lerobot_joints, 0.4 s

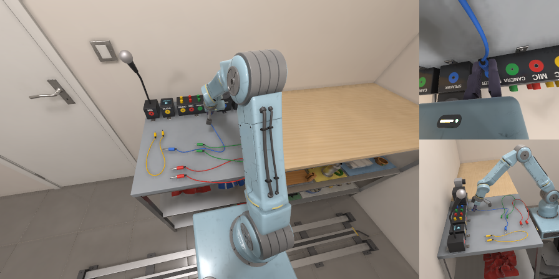R joints -6 29 1 102 -17 27 9, 643 60 47, 45 0 -89, 0 100 0, 13. Torso joints 430. Camera 17 171 535, 65 -12 -75, -18 -98 0
{"j1.pos": -6.2, "j2.pos": 28.6, "j3.pos": 1.0, "j4.pos": 102.0, "j5.pos": -16.6, "j6.pos": 26.6, "j7.pos": 8.6, "grip.pos": 19, "t1.pos": 429.9}

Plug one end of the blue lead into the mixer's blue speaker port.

{"j1.pos": -6.1, "j2.pos": 30.6, "j3.pos": 1.0, "j4.pos": 98.0, "j5.pos": -16.8, "j6.pos": 28.8, "j7.pos": 7.9, "grip.pos": 0, "t1.pos": 429.9}
